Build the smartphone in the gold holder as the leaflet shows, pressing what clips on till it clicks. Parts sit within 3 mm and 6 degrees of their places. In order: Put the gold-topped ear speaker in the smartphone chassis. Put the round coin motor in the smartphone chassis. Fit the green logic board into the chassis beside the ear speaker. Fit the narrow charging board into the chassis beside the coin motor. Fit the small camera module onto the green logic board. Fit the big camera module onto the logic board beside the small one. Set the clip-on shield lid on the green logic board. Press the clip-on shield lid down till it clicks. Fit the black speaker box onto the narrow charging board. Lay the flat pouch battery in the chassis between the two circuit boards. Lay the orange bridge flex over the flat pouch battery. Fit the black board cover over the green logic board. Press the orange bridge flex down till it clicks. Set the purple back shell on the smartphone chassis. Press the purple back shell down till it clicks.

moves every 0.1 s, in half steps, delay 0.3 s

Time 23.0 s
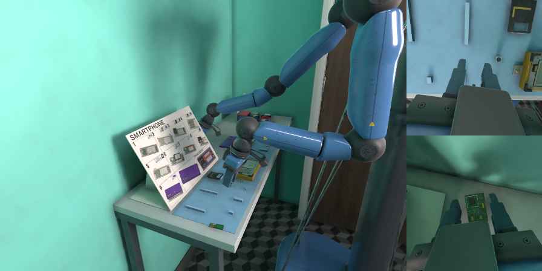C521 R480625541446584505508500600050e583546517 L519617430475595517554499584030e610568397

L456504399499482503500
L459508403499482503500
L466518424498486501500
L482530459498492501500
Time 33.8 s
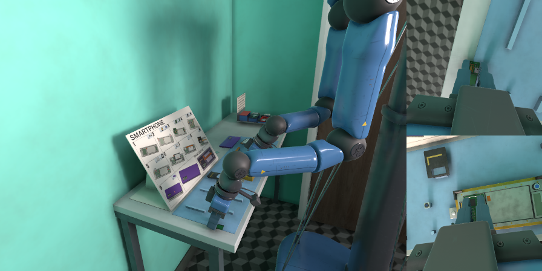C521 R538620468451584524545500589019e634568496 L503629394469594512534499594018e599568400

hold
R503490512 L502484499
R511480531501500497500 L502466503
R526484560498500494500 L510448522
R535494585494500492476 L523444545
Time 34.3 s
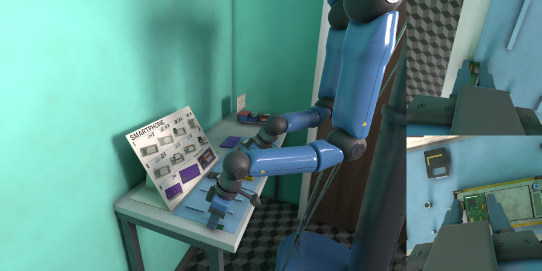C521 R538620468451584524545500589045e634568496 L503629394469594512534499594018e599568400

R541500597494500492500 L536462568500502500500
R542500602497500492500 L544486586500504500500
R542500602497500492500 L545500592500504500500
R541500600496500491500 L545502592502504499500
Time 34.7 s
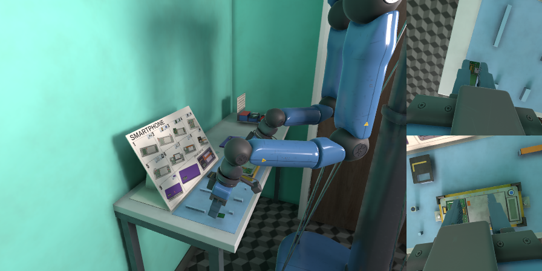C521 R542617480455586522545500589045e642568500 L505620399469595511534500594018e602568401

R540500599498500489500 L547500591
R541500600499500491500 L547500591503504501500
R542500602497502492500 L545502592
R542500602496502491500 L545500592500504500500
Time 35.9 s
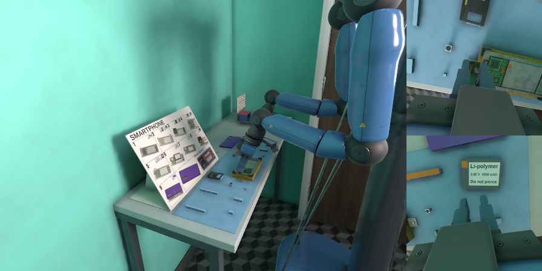C521 R567617541471595514544500590021e654567492 L535618459470595513541500591018e606568392

L543504589
L539508580
L527516554501502497500
L513522527
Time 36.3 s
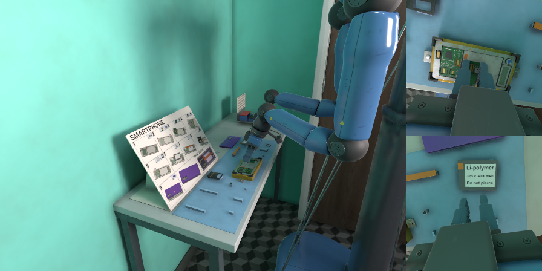C521 R568617542472595514545500589021e653567493 L546618480470594514543500590017e599568400

L507514510
L501504502
hold
hold
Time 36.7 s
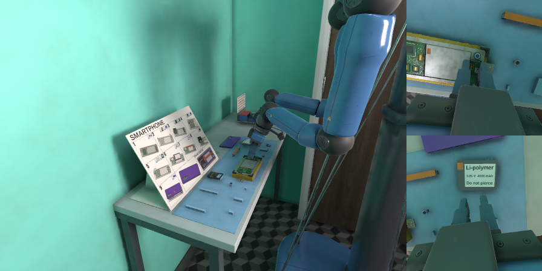C521 R568617542472595514545500589021e653567493 L552621492471595515544500590017e596568408

hold
L500502500
L502506499
L501506497
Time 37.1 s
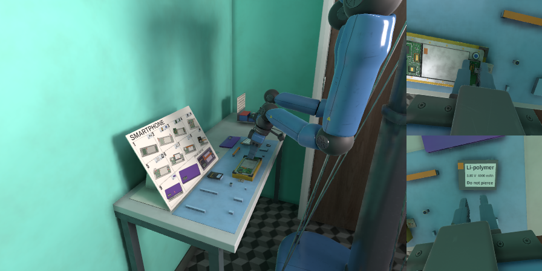C521 R568617542472595514545500589021e653567493 L552622492472595515544499590018e596568409

L499506498
hold
hold
hold
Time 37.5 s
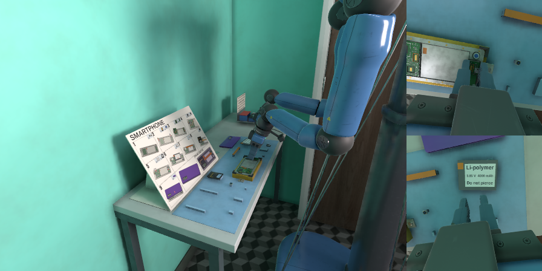C521 R568617542472595514545500589021e653567493 L552623492472595515544499590018e596568408

L500500500501500502510
L500500500501500502508
hold
hold
hold
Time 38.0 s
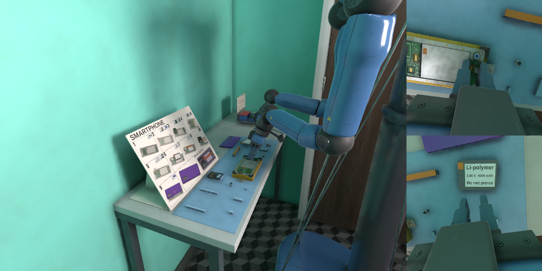C521 R568617542472595514545500589021e653567493 L552623492471595515544499590018e596568408

hold
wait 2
L498482497499498498500
R499500498 L493468490502492496500
R492500481 L479472466509474489500
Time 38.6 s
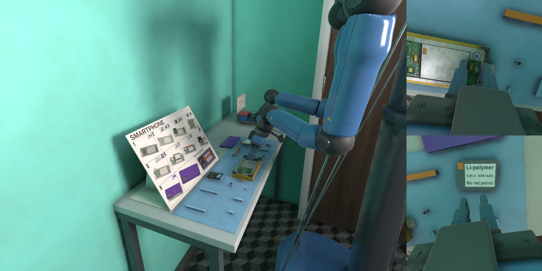C521 R568617542472595514545500589021e653567493 L552623492471594515544499590026e596568408

R480500460 L466484439515456480500
R468498435 L456492424518446473500
R458500415 L451498420519440471500
R453504409 L450500418516438470500
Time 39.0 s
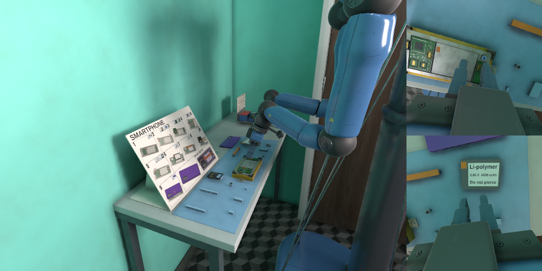C521 R566617539472595514545500589021e653567493 L549618487475596516531492595026e597568406

R458510415 L451500417512438471500
R471522442 L450500418509438470500
R487530473 L451500420508440468500
R496520491 L453500419507440467500
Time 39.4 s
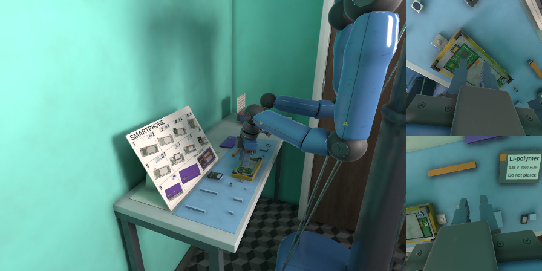C521 R557618521472595514545500589021e653568497 L538618469489597521482478596026e600568400

L453500419503440469500
R500500500 L452500421500442468500
L455500429499448469500
L469500446497460478500
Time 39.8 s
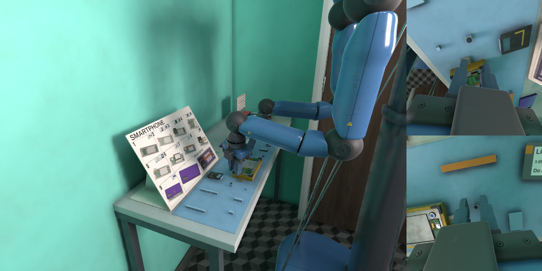C521 R554623515472595514545500589021e650568499 L527618451503597525436483575026e598568401

L479500466497474485500
L491500482498488494500
L497500495499496498500
hold
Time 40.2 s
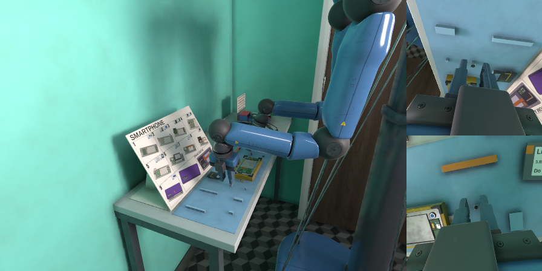C521 R554623515472595514545500589021e650568499 L519618437513595528412498547026e590568403

hold
hold
hold
R502510499
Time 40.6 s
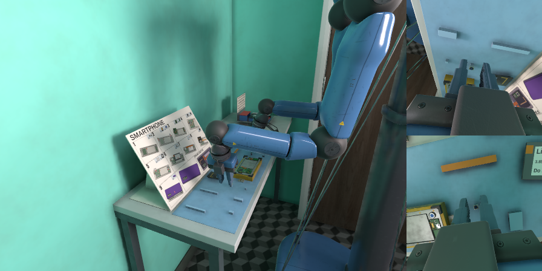C521 R554623515472595514545500589021e650568499 L518618435514595528410500544026e588568403

R504520499500502500500
R503520501
R500512500
hold
hold
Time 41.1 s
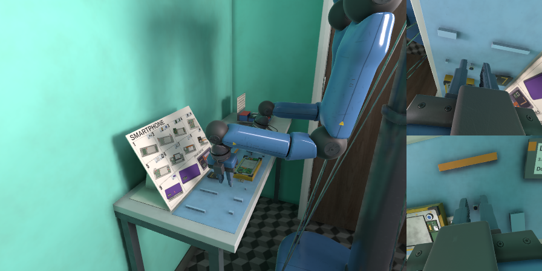C521 R555625515472595514546500589021e651568499 L518618435514595528410500544026e588568403

R500500500501500502479
hold
hold
hold
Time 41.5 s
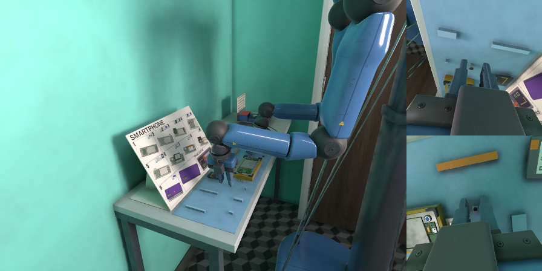C521 R555627515472595514546500589021e651568499 L518618435514595528410500544026e588568403

hold
hold
hold
hold
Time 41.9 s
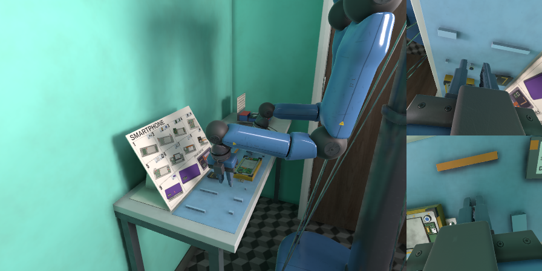C521 R555627515471595515546500589008e651568499 L518618435514595528410500544026e588568403

R501480497
R498462489
R489460459
R481466429
R476480407
R474494397500498500500
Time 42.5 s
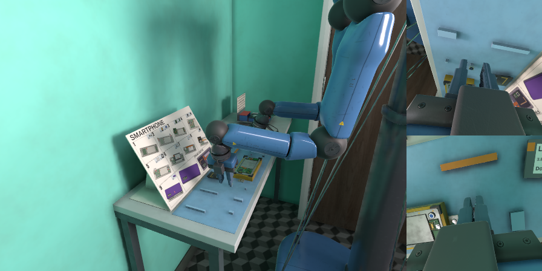C521 R555623514471595515546500589008e651568499 L518618435514595528410500544026e588568403

R472500394
R473500395
R475500399
R476504407
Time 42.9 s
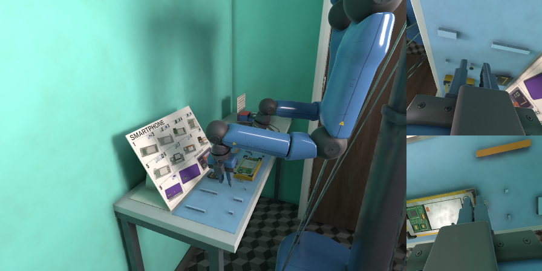C521 R550618495471594515545499589008e645568501 L518618435514595527410500544026e588568403

R483512432
R490518461
R497514485
R499504498 L501498502
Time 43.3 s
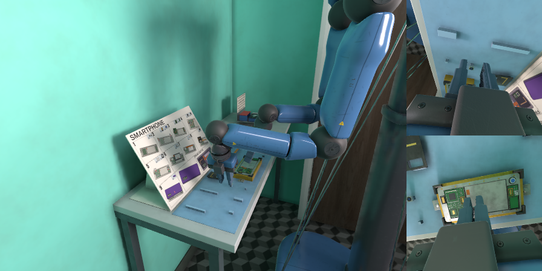C521 R545618475471594515545499589008e634568497 L518618435514595527410500544026e588568403

hold
hold
R500500500
R500500500500498500500
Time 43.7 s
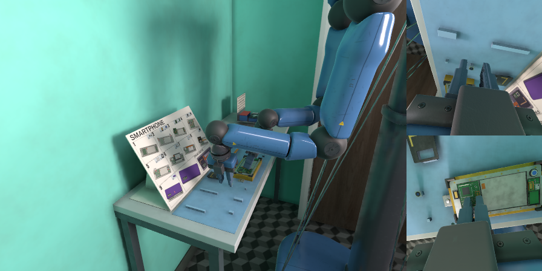C521 R543621468471595515545500589008e631568495 L518618435514595528410500544026e588568403

hold
hold
R500502500
R500506500
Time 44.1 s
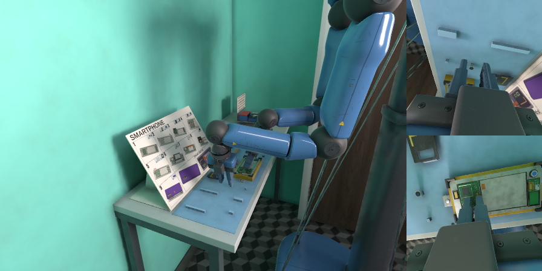C521 R543621468471595515544500590008e631568495 L518618435514595528410500544026e588568403

R499506498
R499506498
R500508500
R501510502
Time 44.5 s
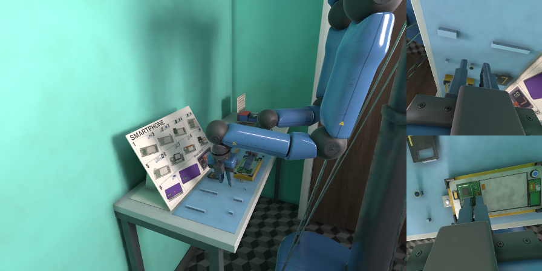C521 R543622468471595514544500590008e631568495 L518618436514595528410500544026e588568403

R503514501
R501516502
hold
hold
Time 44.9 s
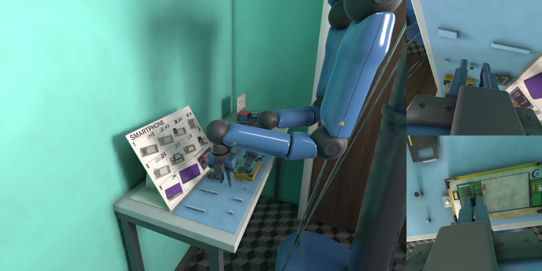C521 R543623467471594514544500590008e631568495 L518617435514595528410500544026e588568403

R501508502
R501500502499500498510
R501498502500500500508
R500500500500500500500
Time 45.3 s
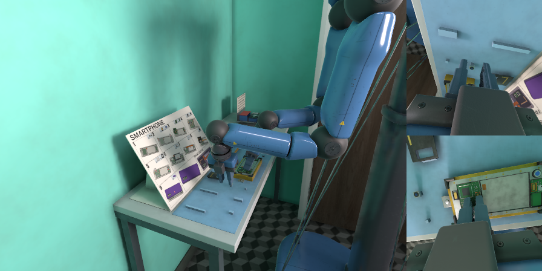C521 R543623467470594515544500590008e631568495 L518618435514595528410500544026e588568403

hold
hold
hold
R500496500
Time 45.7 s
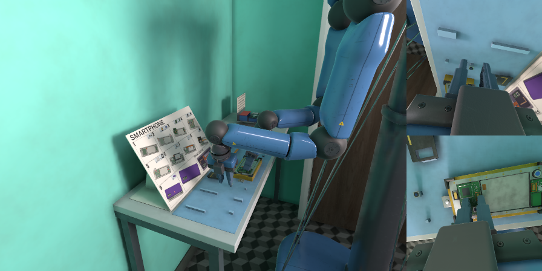C521 R543623467471595514544500590018e631568495 L518618435514595528410500544026e588568403

R497484507500498500500
R494472516500492500516
R479474541499478498500
R464484565499464496500 L502500503
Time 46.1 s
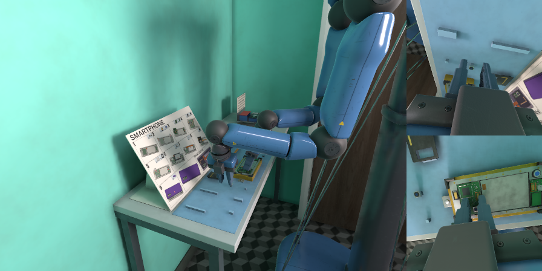C521 R542622468471595514544500590016e631568495 L518618435514595528410500544026e588568403

R457492579499458496500 L508500516
R453498584499454498500 L515500533
R453500587497452499500 L526506553
R454500586498452501500 L532512563
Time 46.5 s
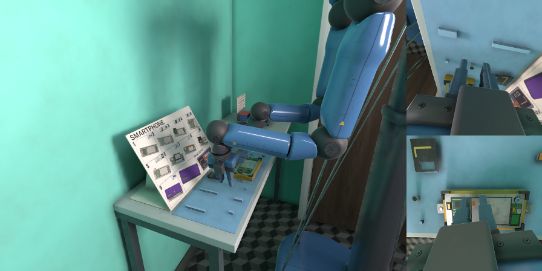C521 R537617478471595508525500597026e631568496 L518618436514595528410500544026e588568403

R454498586499454503500 L525522544
R454498586501454504500 L512528521
R453500584501452504500 L503518508
R455502583500454507500
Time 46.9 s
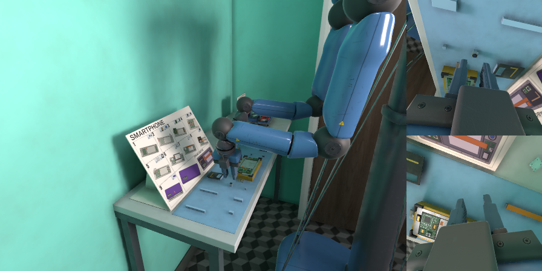C521 R526617498470595495489502599032e625567499 L524620447514595527410500544026e590568403

R457506579500456507500
R463512571500462507500
R476522547499476506500
R490528521502488503500
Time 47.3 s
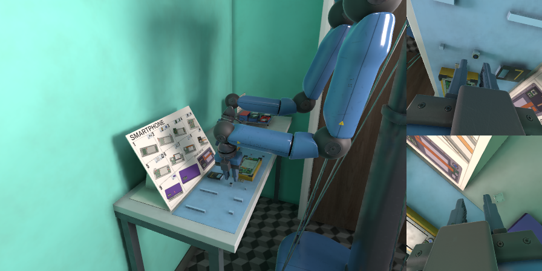C521 R516618516470594483455502590032e613564506 L525623449514595527410500544026e591568403

R499518506
hold
hold
hold
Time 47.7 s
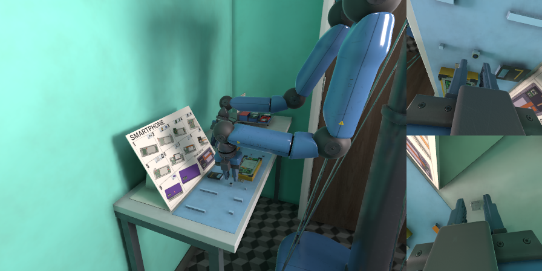C521 R511623525470593478441500581032e604560512 L525623449514595527410500544026e591568403

hold
L500512500500498500500
L502522499
L502520499500498500500
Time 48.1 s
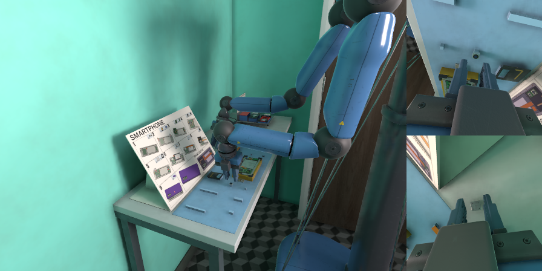C521 R512623525470593479441500581032e604560512 L525623449514595528410500544026e591568403

L500512500
hold
hold
L500500500500500500481
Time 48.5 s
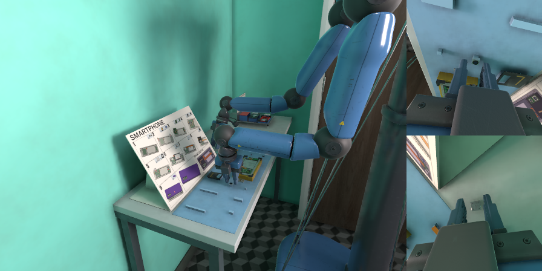C521 R512623525470593479441500581032e604560512 L525627449514595528410500543026e591568403

hold
hold
hold
hold
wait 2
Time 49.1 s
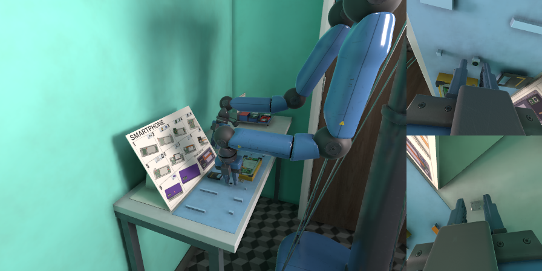C521 R512623525470593479442500581032e604560512 L525627449514595528410500543026e591568403

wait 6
L503498501
hold
L500500500
hold
L500496500
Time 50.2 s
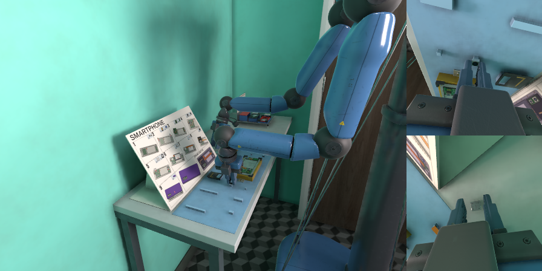C521 R512623525470593479442500581032e604560512 L525627449513595528410500543011e591568403

L503478501
L509462506
L535460527
L561468548500502500500
L576482560
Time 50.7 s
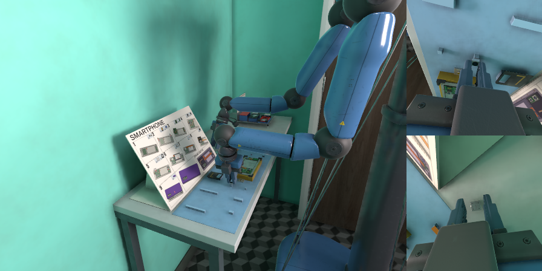C521 R512623525470593479442500581032e604560512 L525625449513595528410500543011e592568403

L575496561502502499500
L555512545502502499500
L531520525
R499500498 L514516510
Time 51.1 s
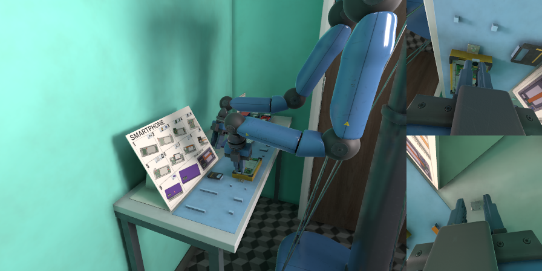C521 R512623525470593479442500581032e604560512 L537618458513595527410500544011e597568401

hold
L500500500
hold
hold
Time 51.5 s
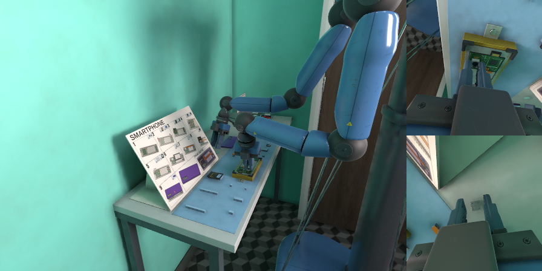C521 R512623525470593479442500581032e604560512 L545621465514595527410500544011e600568400

R500512500
R501522502
R501526502
R502526499
R502520499498498501500 L500502500
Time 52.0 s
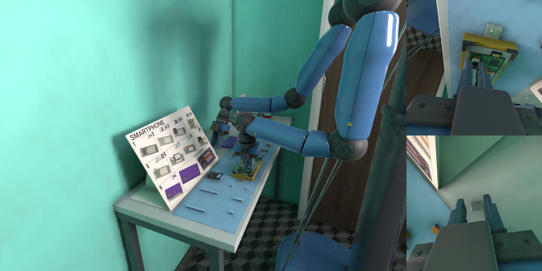C521 R512624525470593479441500581032e604560512 L545621465514595528410500544011e600568400

R502510499 L500504500
R500504500500500500500 L500504500
hold
hold
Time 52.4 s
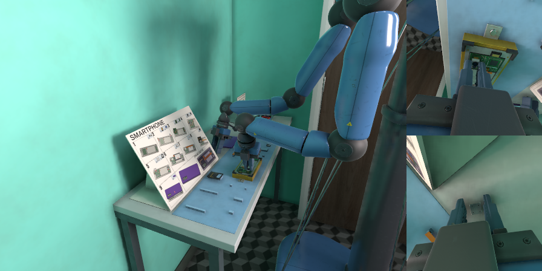C521 R512629525470593478441500581032e604560512 L545621465514595528410500544011e600568400

R500502500500500500485
hold
hold
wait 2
R500502500500500500495
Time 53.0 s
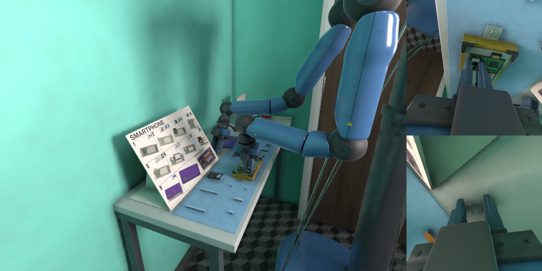C521 R512630525470593478441500581032e603559513 L545622465514595528410500544011e600568400

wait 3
L500502500
L500506500
L500508500
L500508500
